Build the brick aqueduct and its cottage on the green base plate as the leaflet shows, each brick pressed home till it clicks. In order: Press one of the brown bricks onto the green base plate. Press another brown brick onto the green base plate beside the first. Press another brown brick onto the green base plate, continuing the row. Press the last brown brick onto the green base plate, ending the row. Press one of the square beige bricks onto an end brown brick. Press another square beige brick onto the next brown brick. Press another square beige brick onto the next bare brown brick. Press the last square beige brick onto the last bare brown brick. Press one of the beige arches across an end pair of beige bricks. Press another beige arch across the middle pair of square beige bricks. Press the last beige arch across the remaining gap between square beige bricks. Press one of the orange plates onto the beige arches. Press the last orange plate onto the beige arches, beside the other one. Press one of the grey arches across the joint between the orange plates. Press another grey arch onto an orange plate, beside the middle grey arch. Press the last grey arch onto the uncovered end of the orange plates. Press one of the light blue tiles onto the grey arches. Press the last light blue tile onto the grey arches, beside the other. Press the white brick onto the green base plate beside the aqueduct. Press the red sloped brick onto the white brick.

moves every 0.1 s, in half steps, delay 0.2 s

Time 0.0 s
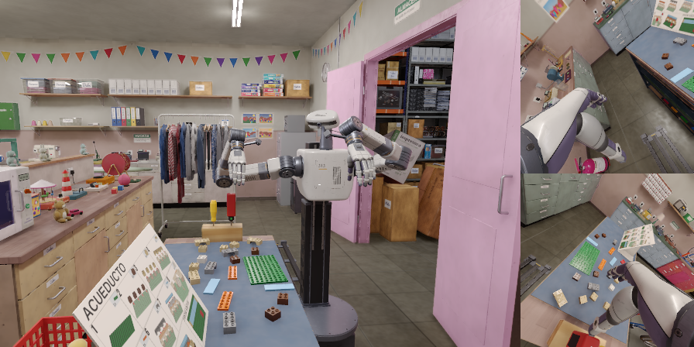C508 R480558599500600500510500400096t515488623i521606624m504606625r487607622l472604602e452566678 L590548539500600500490500600096t515512623i521394624m504394625r487393622l472396602e655533600

hold
R500496500 L500496500
R500486500e500486500 L500486500e500486500
R500474500e501472502 L500474500e500472500
R500462500e500462500 L500462500e500462500
R501452502e499456496 L501452502e498456501
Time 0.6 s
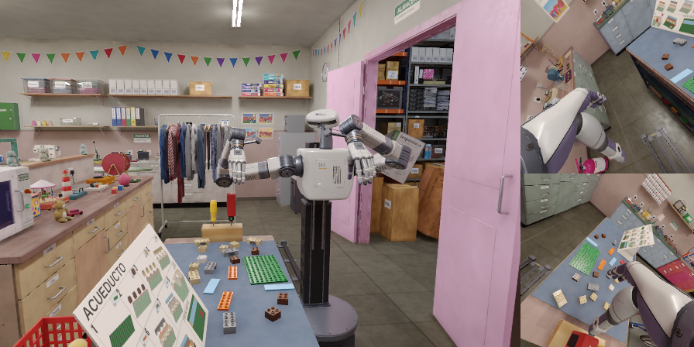C508 R480556598500600500510500401096t515488623i521606624m504606625r487607622l472604602e452564677 L590546539500600500490500600096t515512623i521394624m504394625r487393622l472396602e655531600

R500450500e499456496 L500450500e497454500
R500454500e500456497 L500452500e498454501
R500458500e500458500 L500458500e500458500
R500458500e500458500 L500460500e500460500
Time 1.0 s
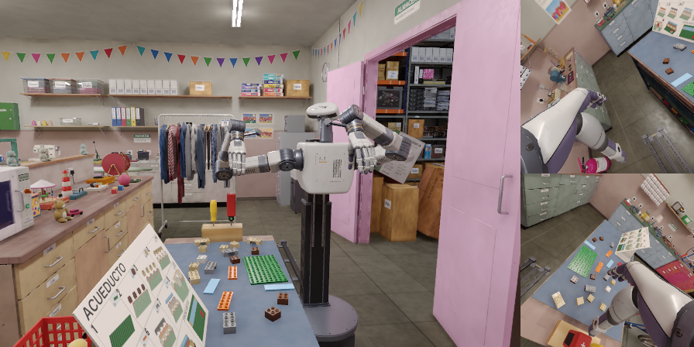C508 R480546599500600500510500401096t515488623i521606624m504606625r487607622l472604602e452555677 L590536539500600500490500599096t515512623i521394624m504394625r487393622l472396602e654522601

R500458500e500458500 L500458500e500460500
R500462500e501460502 L500462500e500460500
R500462500e501460502 L500462500e500460500
R500460500e500460500 L500460500e500460500
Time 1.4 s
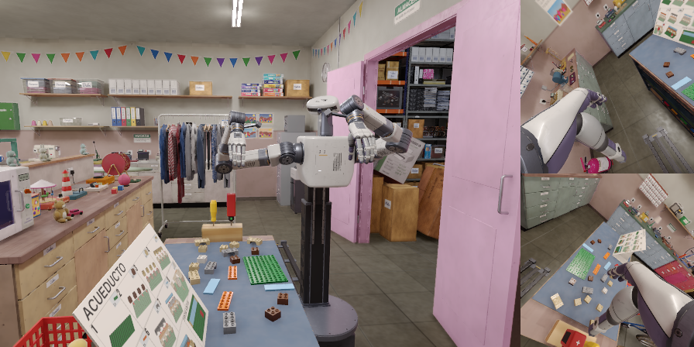C508 R480537599500600500510500401096t515488623i521606624m504606625r487607622l472604602e452546677 L590527539500600500490500599096t515512623i521394624m504394625r487393622l472396602e654513601

R500460500e500460500 L500460500e500460500
R500460500e500460500 L500460500e500460500
R500462500e500462500 L500462500e500462500
R500462500e500462500 L500462500e500462500
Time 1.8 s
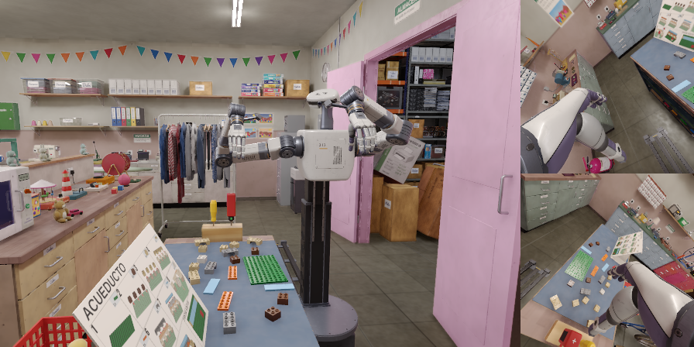C508 R480528599500600500510500401096t515488623i521606624m504606625r487607622l472604602e452538677 L590519539500600500490500600096t515512623i521394624m504394625r487393622l472396602e654505601

R500468500e501464504 L498468501e502464499
R500480500e502474509 L498480501e503474497
hold
hold
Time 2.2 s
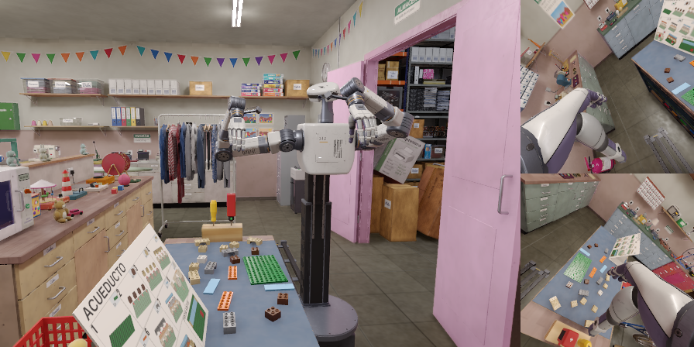C508 R480521599500600500510500401096t515488623i521606624m504606625r487607622l472604602e452530677 L590511539500600500490500600096t515512623i521394624m504394625r487393622l472396602e655497601

hold
hold
L500498500
hold
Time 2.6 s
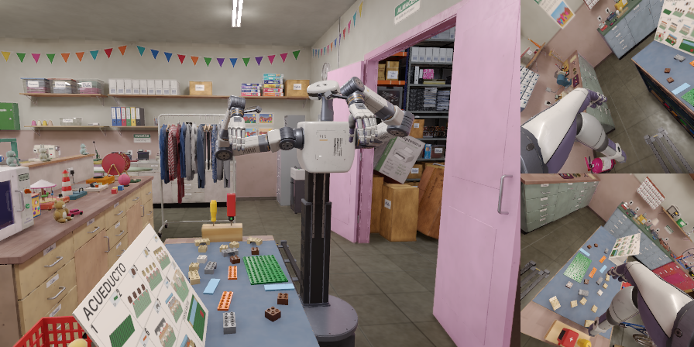C508 R480521599500600500510500400096t515488623i521606624m504606625r487607622l472604602e452528678 L590511539500600500490500599096t515512623i521394624m504394625r487393622l472396602e655495600

Lr500504501
Li501500500m501500500r500524499l501512505
Li502500500m502500500r501558481l504543504
Li502500500r502560455l507563481
Lr503538450l506550456
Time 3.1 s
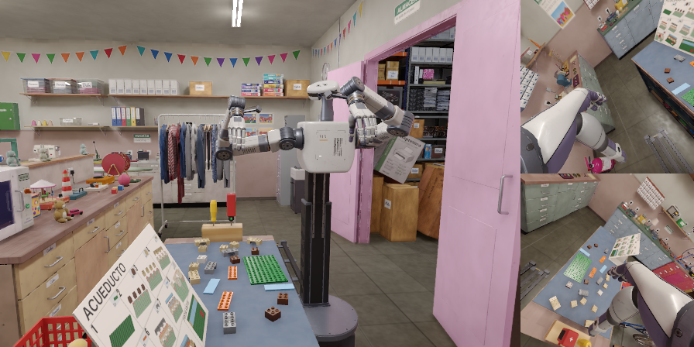C508 R480521599500600500510500400096t515488623i521606624m504606625r487607622l472604602e452528678 L590511539500600500490500600096t515512623i522395624m505394625r487410622l473403606e655495600

Lr501511464l503522459
Lr501500486l500502478
Ll500498493
Lr500500498l501500496
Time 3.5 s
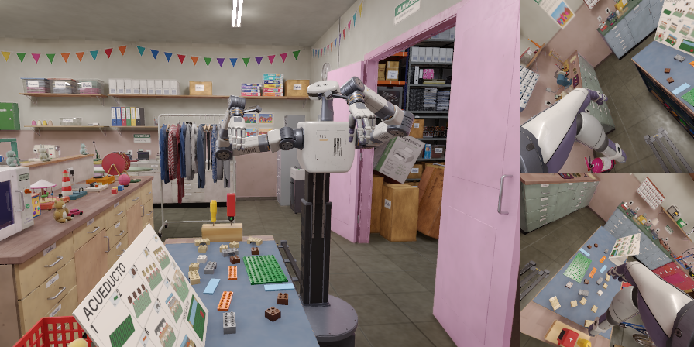C508 R480521599500600500510500400096t515488623i521606624m504606625r487607622l472604602e452528678 L590511539500600500490500599096t515512623i523394624m506394625r490460569l479462566e655495600

L500502500l501500496
L500506500501502502500r500500499l500500498
L498512501504506505500
L498518504506508508500l500500499e506526495
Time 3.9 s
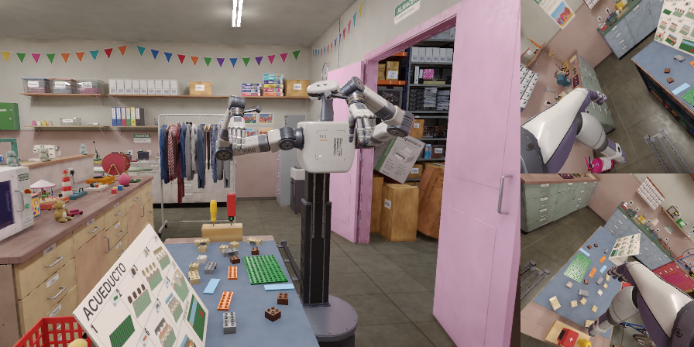C508 R480521599500600500510500400096t515488623i521606624m504606625r487607622l472604602e452528678 L590511539500600500490500600096t515512623i523394624m506394625r490460566l479461561e655495600

L498524504508510509500e508536494
L499530506509512511500e511544494
L502532506509514511500e515548496
L502536506511516514500e513556497
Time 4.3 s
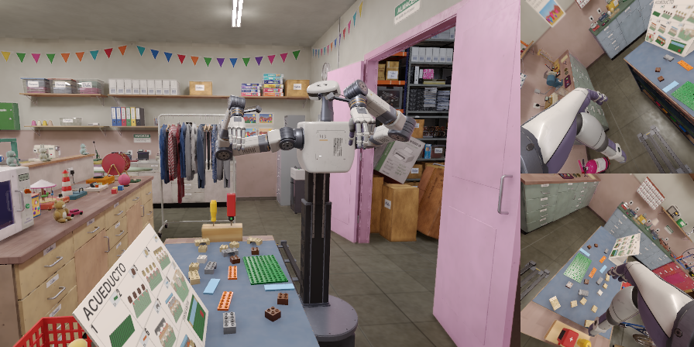C508 R480521599500600500510500400096t515488623i521606624m504606625r487607622l472604602e452528678 L589516540494600505497495600096t515512623i523394624m506394625r490460566l479461560e656500600

L505538506511516517500e517564499
L511544507511516519500e520572502
L516546507509516521500e525580508
L524548506508516522500e523586512
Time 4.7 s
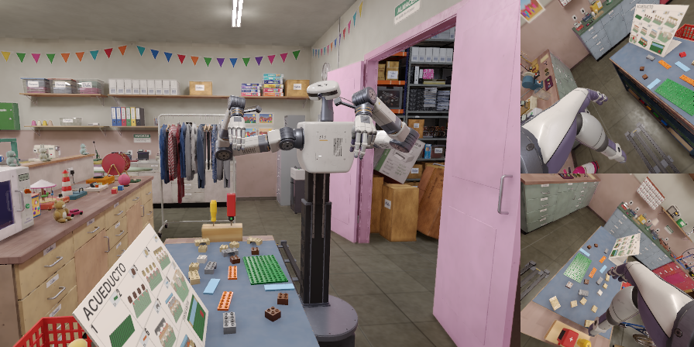C508 R480521599500600500510500400096t515488623i521606624m504606625r487607622l472604602e452528678 L589523542485598514509487599096t515512623i523394624m506394625r490460566l479461559e659512599

L531550506508516525500e524594519
L539552507506514526500e523596525
L549556506503510526500e525598534
L561560504502506524500e526598541
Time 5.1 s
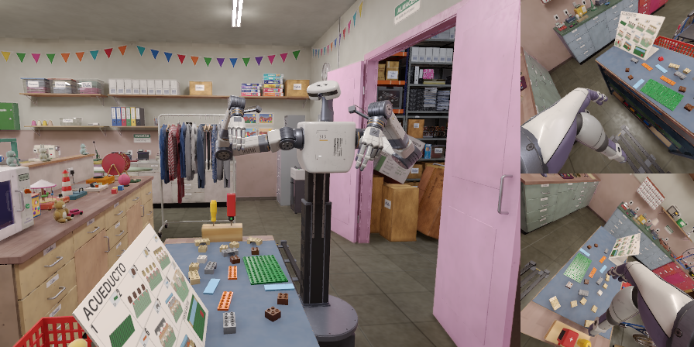C508 R480521599500600500510500400096t515488623i521606624m504606625r487607622l472604602e452528678 L594534543470593522523485596096t515512623i523394624m506394625r490460566l479461559e664530601

L569566505500504526500e525598549
L580572509499500524500e526598559
L588576513497496521500e526594569
L599580519496492517500e525590578
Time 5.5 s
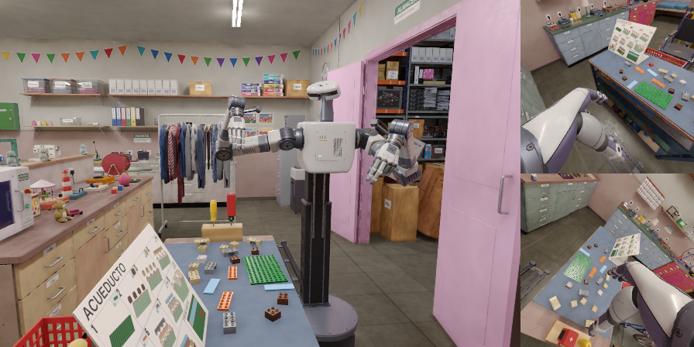C508 R480521599500600500510500400096t515488623i521606624m504606625r487607622l472604602e452528678 L607547544454586524530489595096t515512623i523394624m506394625r490460566l479461559e670551610

L607582526495490512500e525584583
L615586532493488511500e524578592
L621588540494486505500e524570597
L626588552494484499500e523562603
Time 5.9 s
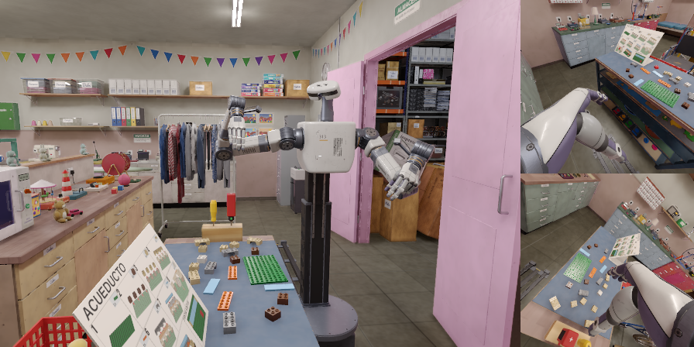C508 R480521599500600500510500400096t515488623i521606624m504606625r487607622l472604602e452528678 L628563549443580518525496597096t515512623i523394624m506394625r490460566l479461559e676571626

L625584560493482495500e523552606
L628580570494482489500e523542609
L625574578496484485500e521532607
L621564584496484483500e520522606
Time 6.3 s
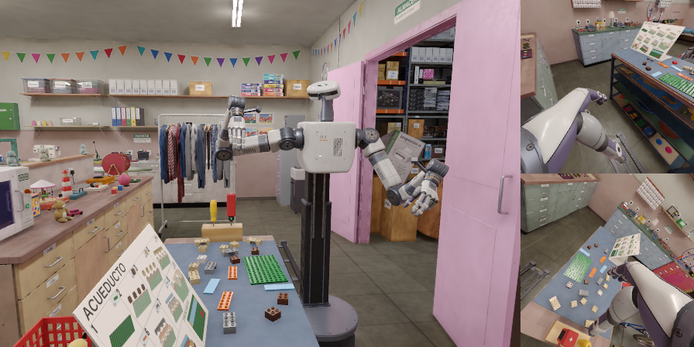C508 R480521599500600500510500401096t515488623i521606624m504606625r487607622l472604602e452528678 L655582560442581506512501599096t515512623i523394624m506394625r490460566l479461559e680584648

L619558591498486478500e519514604
L615548595498486476500e519506601
L605536592500488474500e518500594
L598526590501490473500e517494587
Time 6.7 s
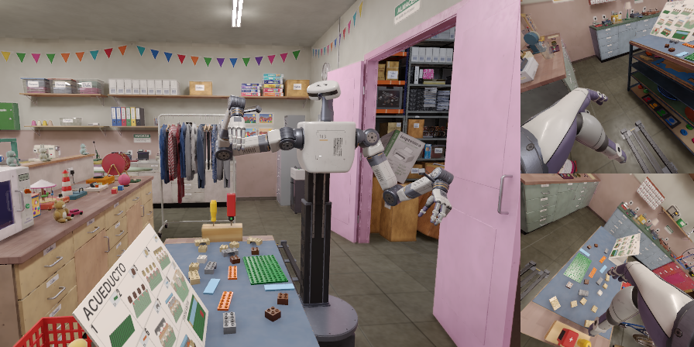C508 R480521599500600500510500400096t515488623i521606624m504606625r487607622l472604602e452528678 L682596578454589498501503600096t515512623i523394624m506394625r490460566l479461559e685589671

L591518588503494472500e515488581
L583510584504496473500
L574504579505496475500
L564500571504496476500
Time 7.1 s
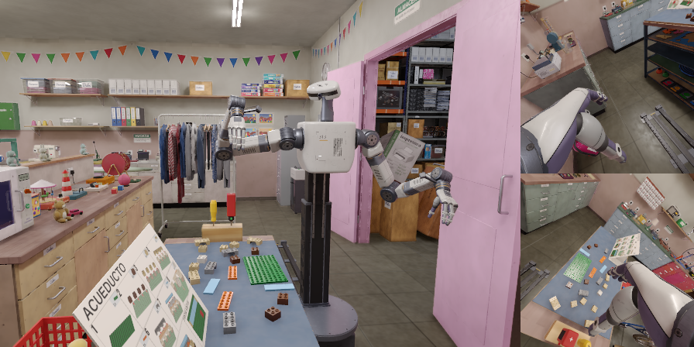C508 R480521599500600500510500400096t515488623i521606624m504606625r487607622l472604602e452528678 L703601597472596495495504600096t515512623i523394624m506394625r490460566l479461559e688589690

L558496564504498476500
L547492554505500481500
L538490546504500483500
L531490537504500486500e510482534
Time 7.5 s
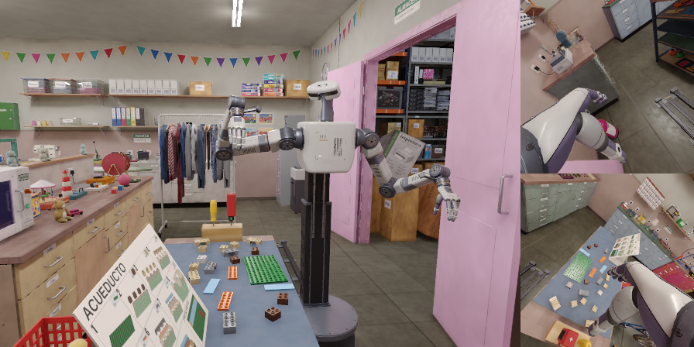C508 R480521599500600500510500400096t515488623i521606624m504606625r487607622l472604602e452528678 L717601612489599497493502600096t515512623i523394624m506394625r490460566l479461559e690585704

L524492529503500487500
L518494519502500490500
L509498511
hold
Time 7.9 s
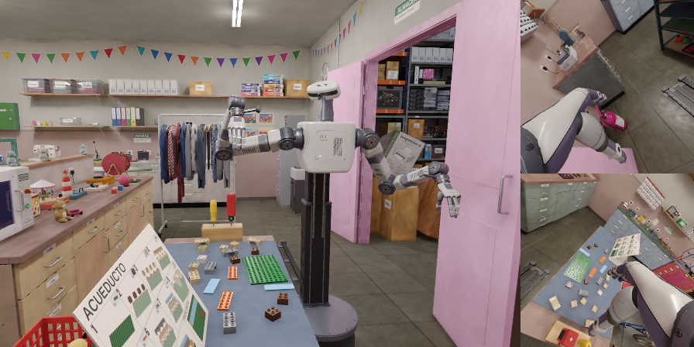C508 R480521599500600500510500400096t515488623i521606624m504606625r487607622l472604602e452528678 L724599620499600499493501600096t515512623i523394624m506394625r490460566l479461559e691581711

hold
hold
B500500499
B502500494
B504500487
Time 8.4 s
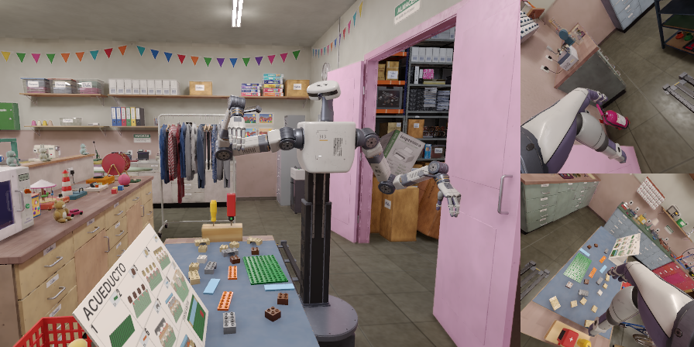C508 R480521599500600500510500400096t515488623i521606624m504606625r487607622l472604602e452528678 L725599620500600500493500600096t515512623i523394624m506394625r490460566l479461559e692581712

B506500480
B508500474
B511500468
B513501461
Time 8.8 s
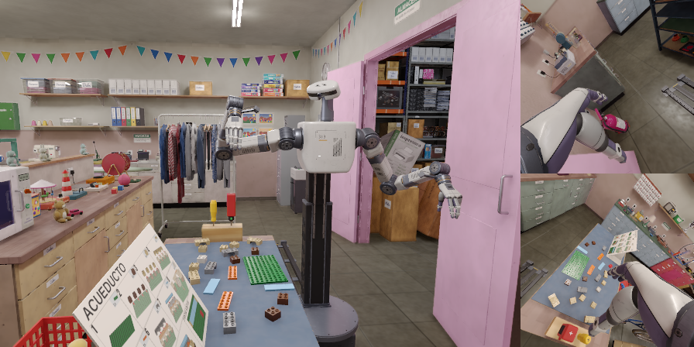C508 R476521602500600500505500400096t515488623i521606624m504606625r487607622l472604602e452528681 L721599612500600500498500600096t515512623i523394624m506394625r490460566l479461559e692581707

B515502455
B517502450
B520503445
B522504440
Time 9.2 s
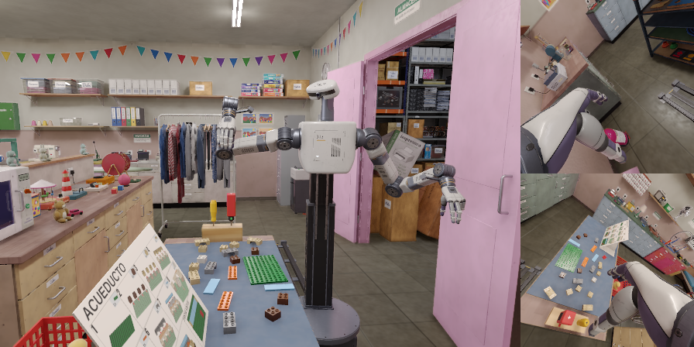C508 R466521611500600500493500400096t515488623i521606624m504606625r487607622l472604602e452528692 L711599591500600500510500599096t515512623i523394624m506394625r490460566l479461559e694581689

B523505436
B525508432
B527510427
B529511424
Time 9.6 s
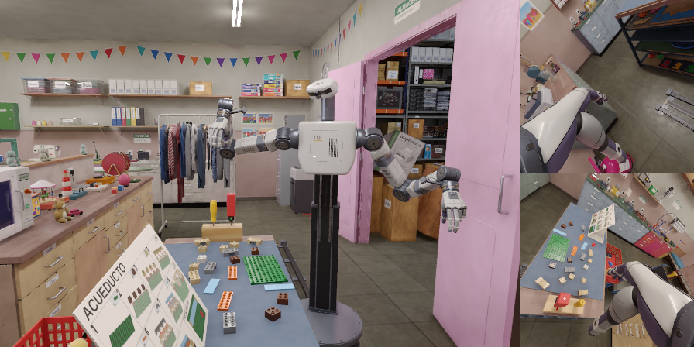C508 R455521626500600500474500403096t515488623i521606624m504606625r487607622l472604602e456528707 L692599560500600500529500596096t515512623i523394624m506394625r490460566l479461559e693581661

B530514422
B530517419
B529519418
B529521417
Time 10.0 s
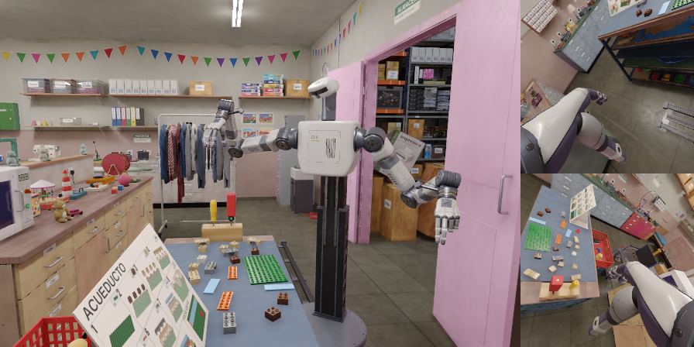C508 R448521645500600500452500412096t515488623i521606624m504606625r487607622l472604602e467528724 L663599526500600500551500586096t515512623i523394624m506394625r490460566l479461559e688581625

B528523416
B526524417
B525526417
B522527419
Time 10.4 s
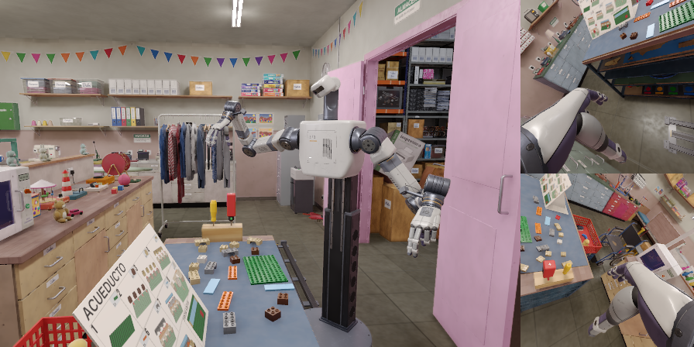C508 R450521667500600500432500427096t515488623i521606624m504606625r487607622l472604602e488528738 L627599497500600500571500571096t515512623i523394624m506394625r490460566l479461559e676581587

B520528420
B517527422
B515527425
B512526428
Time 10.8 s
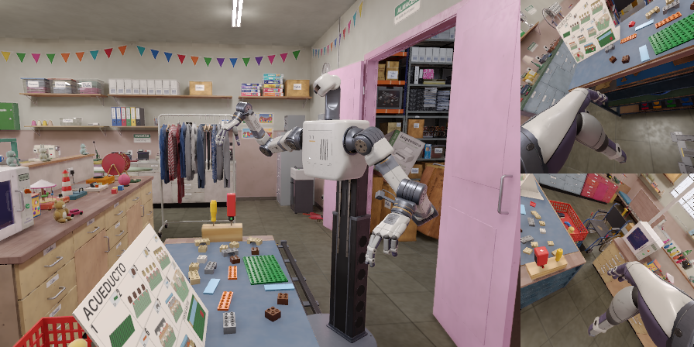C508 R461521687500600500416500446096t515488623i521606624m504606625r487607622l472604602e515528747 L591599478500600500586500551096t515512623i523394624m506394625r490460566l479461559e660581553

B510525431
B508523435
B506521440
B504519444
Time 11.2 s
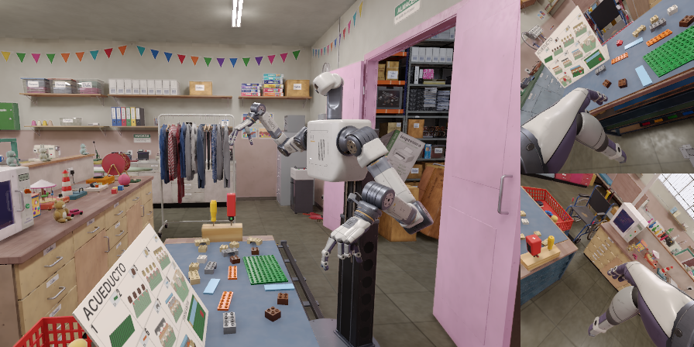C508 R477521703500600500406500466096t515488623i521606624m504606625r487607622l472604602e544528749 L558599471500600500595500531096t515512623i523394624m506394625r490460566l479461559e641581528

B503517450
B502515456
B501513461
B501511467
